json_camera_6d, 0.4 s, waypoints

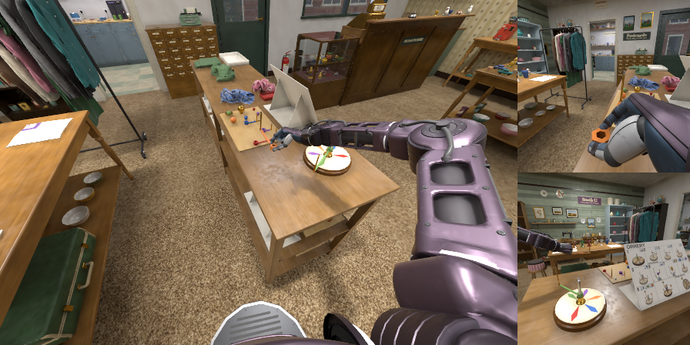R 56 -99 644, -70 57 43, -34 -80 49, 9, tips 15 25 104, 12 56 105, 5 37 53, -8 36 47, -18 35 43. Base. Head -10 47. Camera 591, 0 -68 -73
{"arm": {"position": [0.056, -0.099, 0.644], "rotation": [-0.626, -0.199, -0.754, -0.341, -0.800, 0.494], "gripper": 0.009, "thumb": [0.015, 0.025, 0.104], "index": [0.012, 0.056, 0.105], "middle": [0.005, 0.037, 0.053], "ring": [-0.008, 0.036, 0.047], "little": [-0.018, 0.035, 0.043]}, "base": [0.000, 0.000, 0.000], "head": [-0.174, 0.820]}

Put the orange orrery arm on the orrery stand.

{"arm": {"position": [0.056, -0.099, 0.644], "rotation": [-0.626, -0.204, -0.753, -0.335, -0.802, 0.495], "gripper": 0.000, "thumb": [0.014, 0.053, 0.092], "index": [0.018, 0.026, 0.091], "middle": [0.005, 0.038, 0.053], "ring": [-0.009, 0.035, 0.047], "little": [-0.018, 0.035, 0.043]}, "base": [0.020, -0.103, 0.014], "head": [-0.174, 0.820]}
